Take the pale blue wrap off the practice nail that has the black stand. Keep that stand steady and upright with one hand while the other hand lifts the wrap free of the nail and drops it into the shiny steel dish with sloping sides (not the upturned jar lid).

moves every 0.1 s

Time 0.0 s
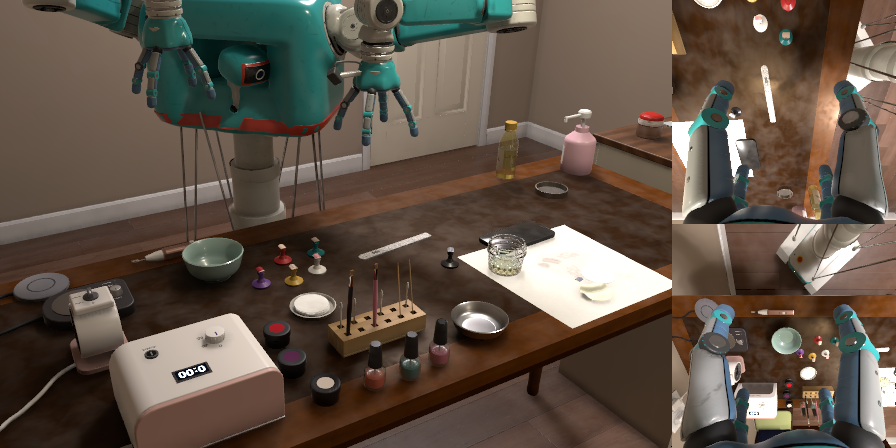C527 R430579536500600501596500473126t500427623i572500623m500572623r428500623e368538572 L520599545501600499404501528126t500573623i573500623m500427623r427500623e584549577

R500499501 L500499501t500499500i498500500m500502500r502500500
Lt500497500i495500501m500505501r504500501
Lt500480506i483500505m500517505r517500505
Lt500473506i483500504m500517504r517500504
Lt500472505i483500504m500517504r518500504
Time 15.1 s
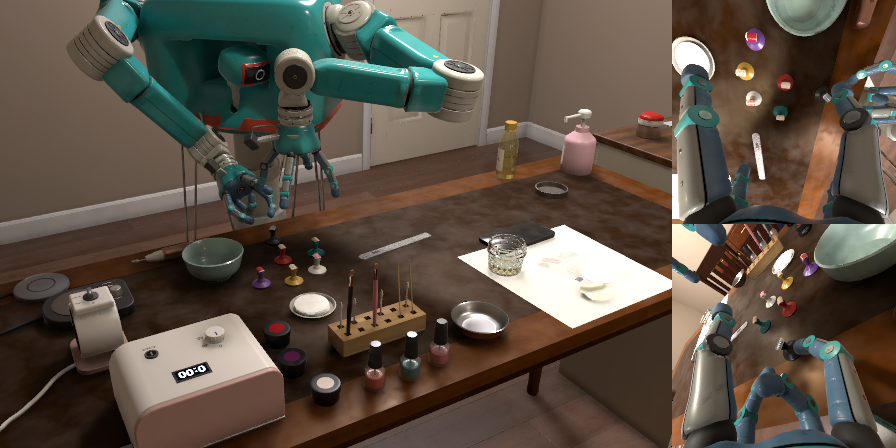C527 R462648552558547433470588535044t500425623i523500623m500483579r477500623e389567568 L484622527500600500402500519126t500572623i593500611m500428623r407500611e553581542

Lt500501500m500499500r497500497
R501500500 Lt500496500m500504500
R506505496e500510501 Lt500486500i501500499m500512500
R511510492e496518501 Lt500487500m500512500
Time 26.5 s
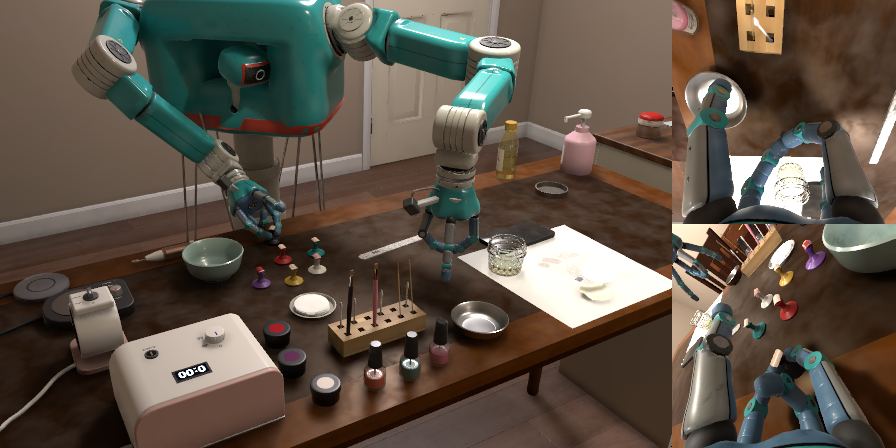C527 R469654546557547433469588536044t500425623i509500625m500483579r492500625e389576569 L548636490500600500402500521000t500508610i575500622m500499611r424500622e574573558

L519505454
L517507456
L513514464
L509521473
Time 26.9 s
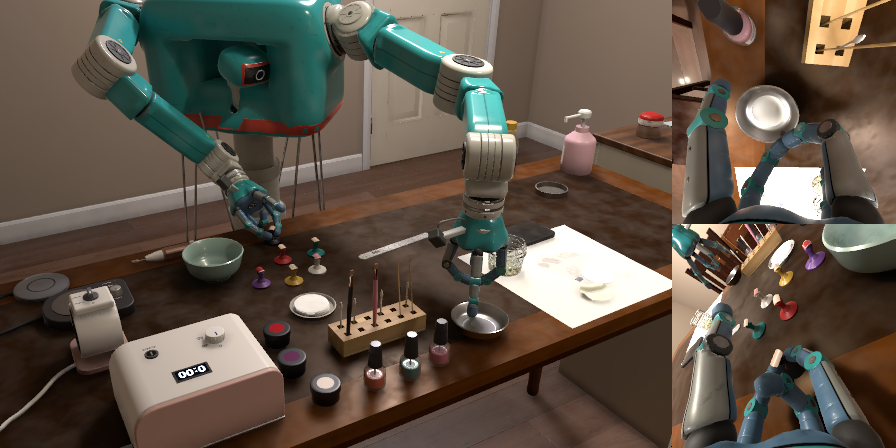C527 R469654546557547433469588536044t500425623i509500625m500483579r492500625e389576569 L556640472500600501402500521000t500508610i575500622m500499611r424500622e558579544

L505523484
L503521491
L502517494
L501514496
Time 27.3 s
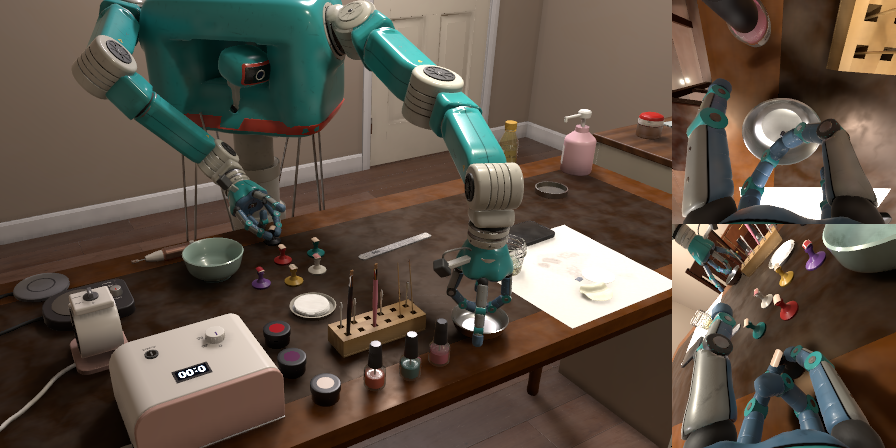C527 R469654546557547433469588536044t500425623i509500625m500483579r492500625e389576569 L558650467500600500402500521000t500508610i575500622m500499611r424500622e544582537

L500508499
hold
hold
hold
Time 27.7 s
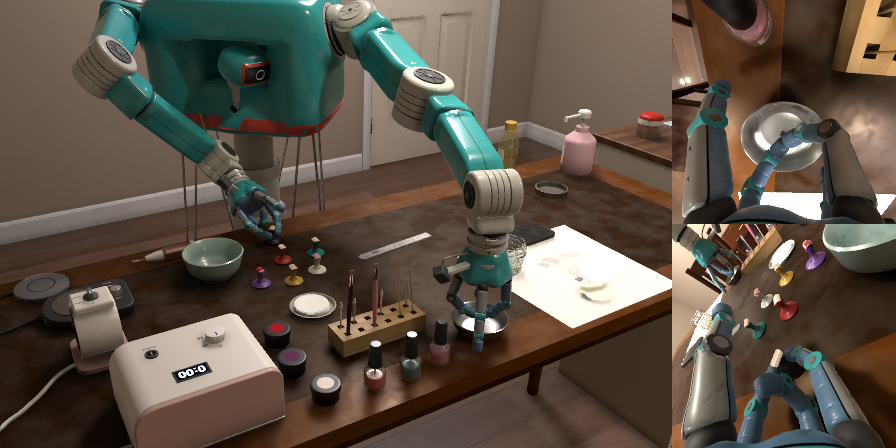C527 R469654546557547433469588536044t500425623i509500625m500483579r492500625e389576569 L558652467500600500402500521000t500508610i575500622m500499611r424500622e539583535

hold
Lt500497497i504500498m500505495r496500498
Lt500503499i512500494m500495498r489500494
Lt500508501i515500492m500487500r485500491
Lt500509502i517500488m500485501
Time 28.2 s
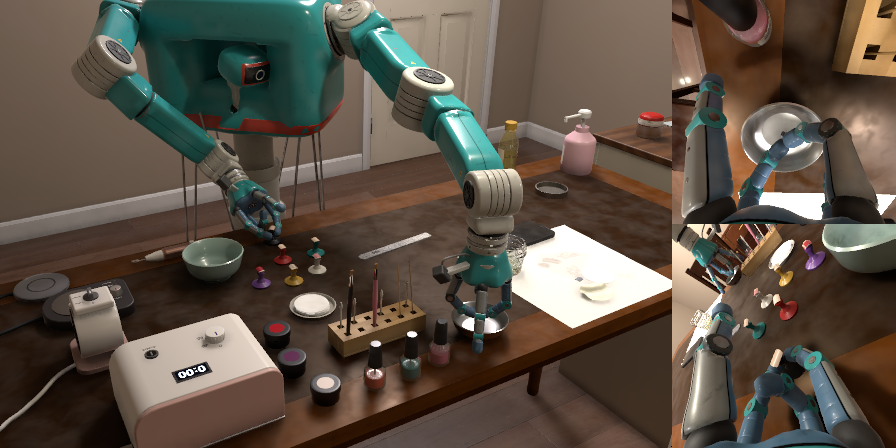C527 R469654546557547433469588536044t500425623i509500625m500483579r492500625e389576569 L558652467500600500402500521001t500510610i585500618m500495609r416500618e539583535

Lr489500492
Lt500503500r492500493
Li506500494r494500495
Li506500495m500499500
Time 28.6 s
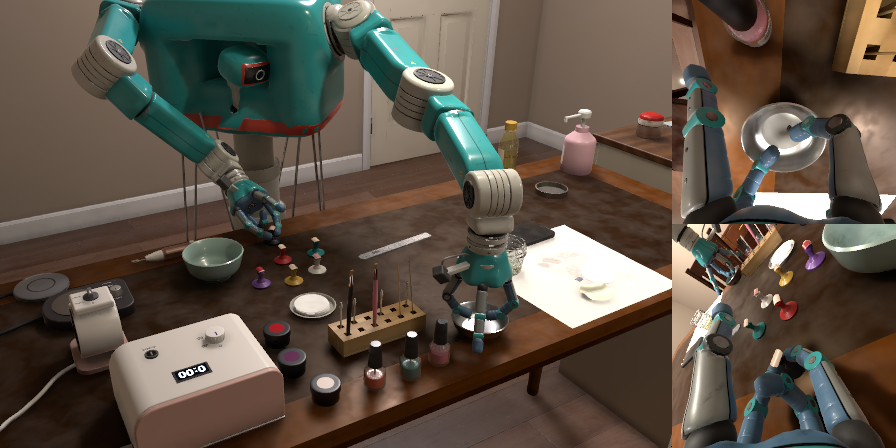C527 R469654546557547433469588536044t500425623i509500625m500483579r492500625e389576569 L558652467500600500402500521020t500517611i592500612m500484611r406500610e539583535

Li506500495
Li503500497
hold
hold
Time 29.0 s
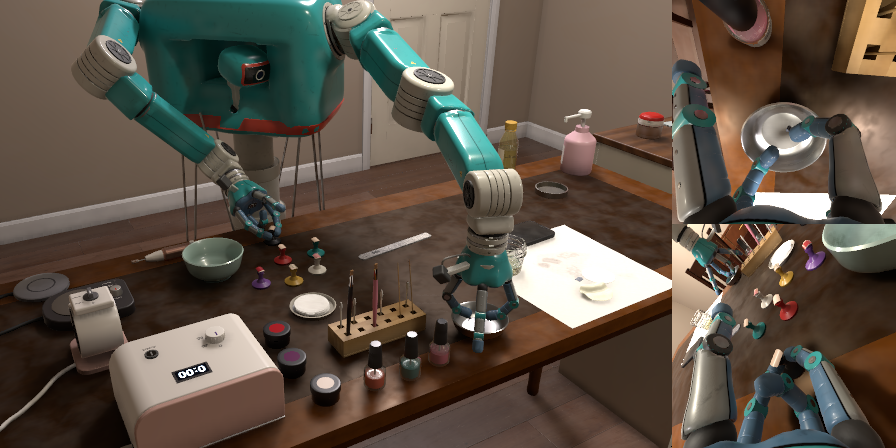C527 R469654546557547433469588536044t500425623i509500625m500483579r492500625e389576569 L558652467500600500402500521020t500517611i595500609m500483611r404500608e539583535

L500490500i501500499
L500483500
L501481502
L501485502
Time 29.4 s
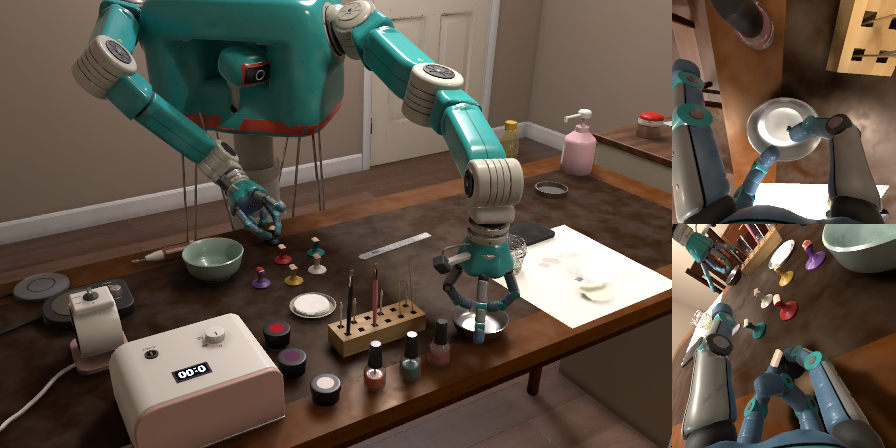C527 R469654546557547433469588536044t500425623i509500625m500483579r492500625e389576569 L558647467501600500402501521020t500517611i596500608m500483611r404500608e545581537

L500491501
hold
hold
hold
L500498501t500497504i495500504m500507501r505500503
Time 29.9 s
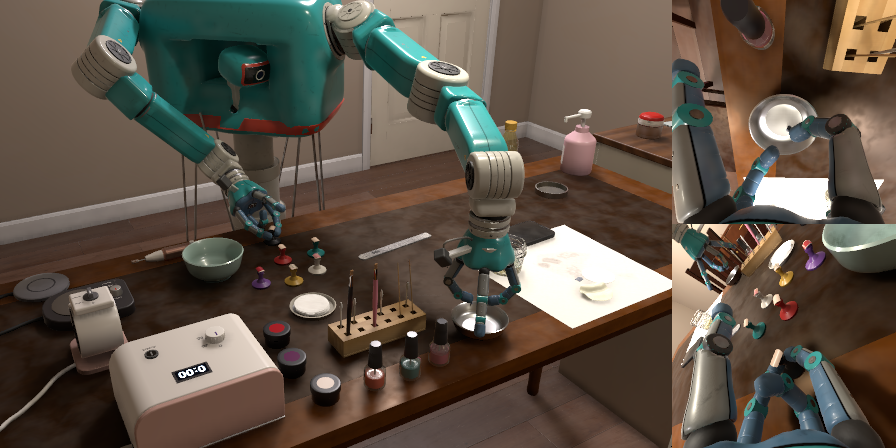C527 R469654546557547433469588536044t500425623i509500625m500483579r492500625e389576569 L558645467500600500402500521020t500517611i596500608m500483611r404500608e546580538

Lt500492507i485500511m500498504r514500510
Lt500489504m500497504r515500510
Lt500487500i484500510m500493505r516500509
Lt500484495i484500508m500494505r516500508
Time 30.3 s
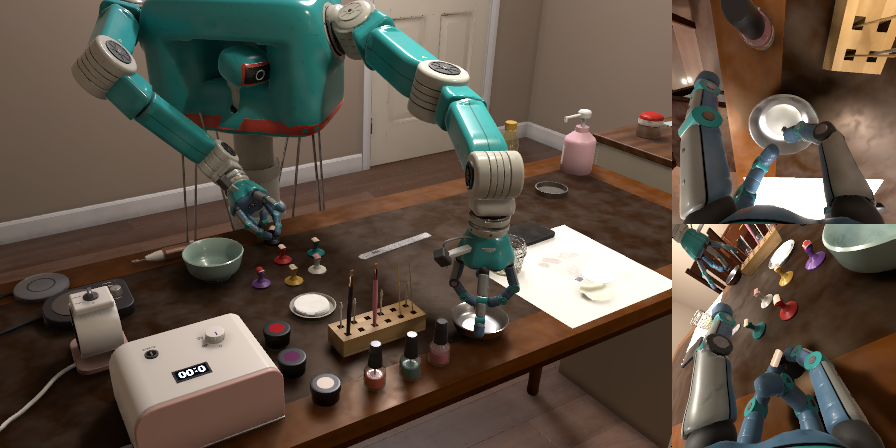C527 R469654546557547433469588536044t500425623i509500625m500483579r492500625e389576569 L558645467500600500402500521011t500507616i583500618m500482615r418500618e546580538

Lt500484493i483500507m500495504r517500507
Lt500489495i483500506m500495504r517500506
Li483500505m500495504r517500505
Lt500499500i482500504m500495503r517500504
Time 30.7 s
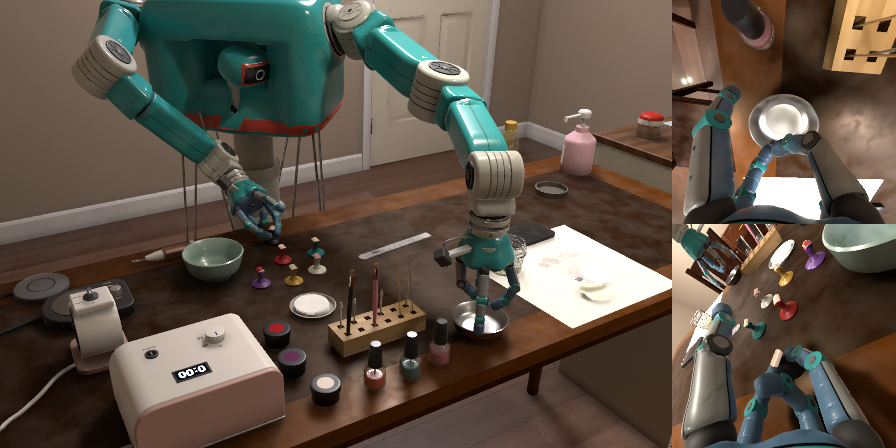C527 R469654546557547433469588536044t500425623i509500625m500483579r492500625e389576569 L558645467500600500402500521002t500492610i566500625m500477620r434500625e546580538

Lt500500501i482500503m500496503r518500502
Li482500502r518500501
Li482500500r518500500
Li502500498r499500498
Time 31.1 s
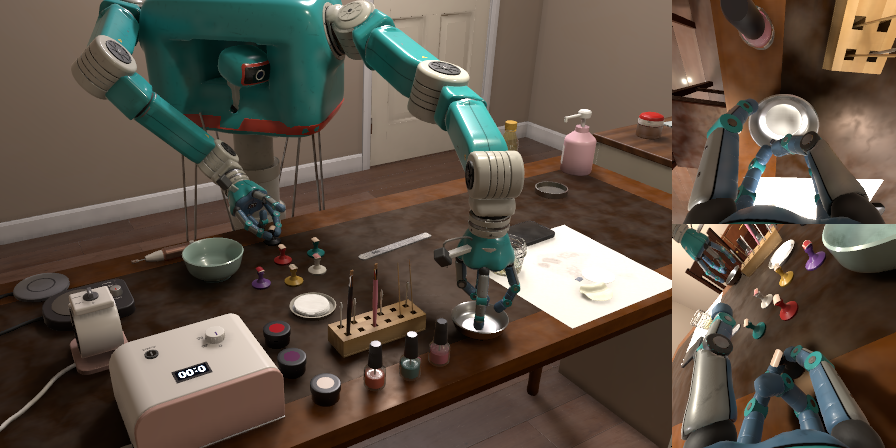C527 R469654546557547433469588536044t500425623i509500625m500483579r492500625e389576569 L558645467500600500402500521006t500492611i546500629m500472623r454500628e546580538

Li488500499r516500498
Li484500498r513500499
Lt500499498i484500498r513500500
Li485500498r512500499
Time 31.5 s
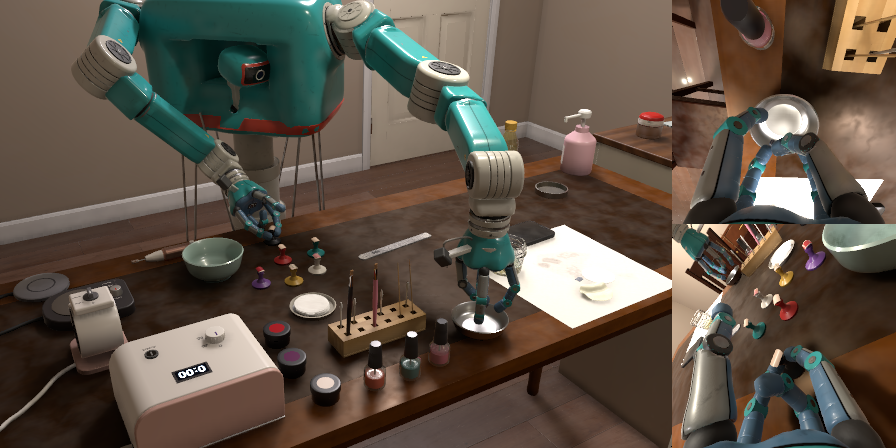C527 R469654546557547433469588536044t500425623i509500625m500483579r492500625e389576569 L558645467500600500402500521006t500492611i530500627m500472624r470500627e546580538

Lt500499498i487500497r512500498
Li488500498r512500498
Lt500500499i488500497r512500498
Li489500497r511500497
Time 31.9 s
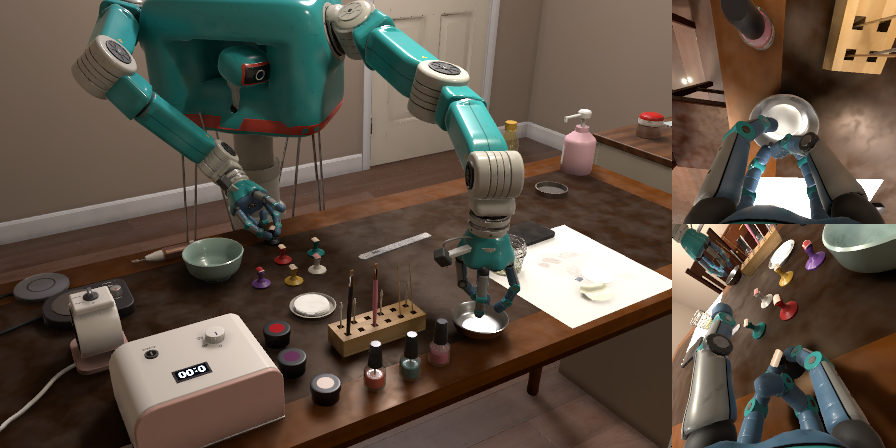C527 R469654546557547433469588536044t500425623i509500625m500483579r492500625e389576569 L558645467500600500402500521005t500491609i517500625m500472624r482500625e546580538

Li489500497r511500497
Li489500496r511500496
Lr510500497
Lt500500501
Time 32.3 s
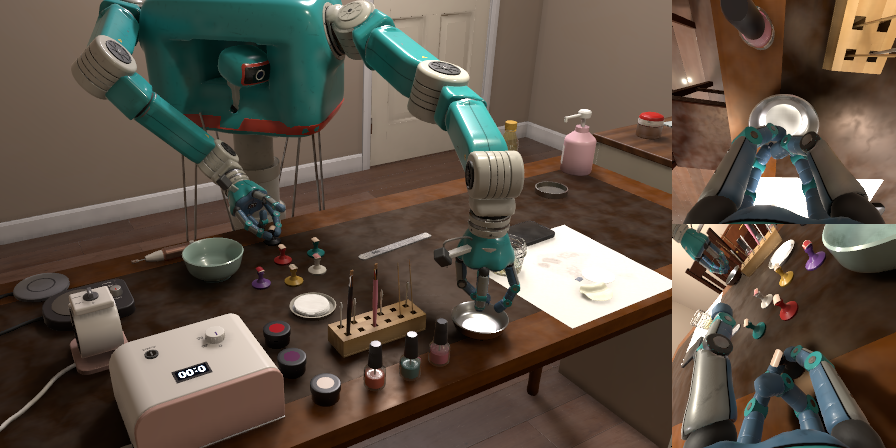C527 R469654546557547433469588536044t500425623i509500625m500483579r492500625e389576569 L558645467500600500402500521005t500491608i506500621m500472624r493500622e546580538

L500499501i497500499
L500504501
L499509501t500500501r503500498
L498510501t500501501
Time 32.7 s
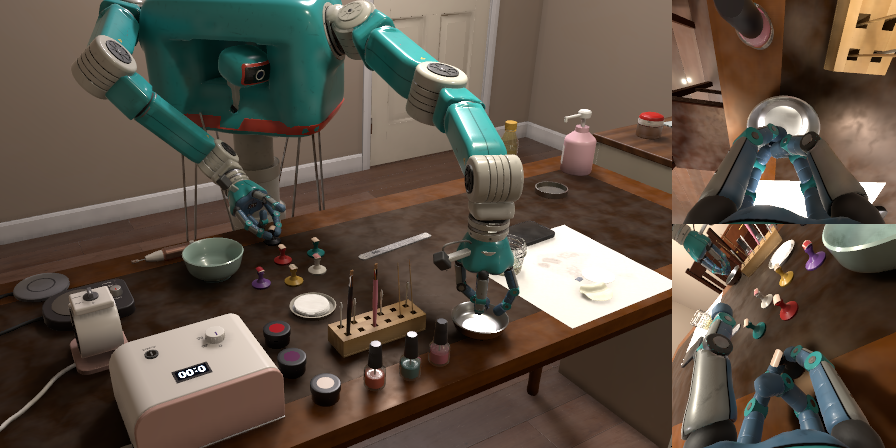C527 R469654546557547433469588536044t500425623i509500625m500483579r492500625e389576569 L557647467500600500402500521005t500491609i505500621m500472624r495500622e545581537

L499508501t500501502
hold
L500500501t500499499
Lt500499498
